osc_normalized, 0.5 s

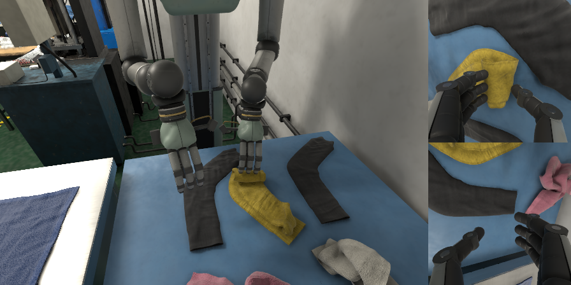R 525 -126 981, 37 6 -93, 92 14 37, 50, tips 0 -35 145, 23 32 146, 0 33 147, -23 33 146. L 429 68 887, 40 -15 -90, -88 20 -42, 37, tips 0 28 145, 23 -27 147, 0 -27 147, -23 -27 147. Base. Camera 898 -130 1378, -77 15 -62, 21 98 -2

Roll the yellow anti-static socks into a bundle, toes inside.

[0.000, 0.000, 0.000, 0.000, 0.000, 0.000, 0.21, 0.000, 0.000, 0.000, 0.000, 0.000, 0.000, 0.000, 0.000, 0.000, 0.000, 0.000, 0.000, 0.034, -0.012, -0.120, 0.005, -0.013, -0.021, 0.41, 0.000, 0.000, 0.000, 0.000, 0.000, 0.000, 0.000, 0.000, 0.000, 0.000, 0.000, 0.000, 0.000, 0.000, 0.000]
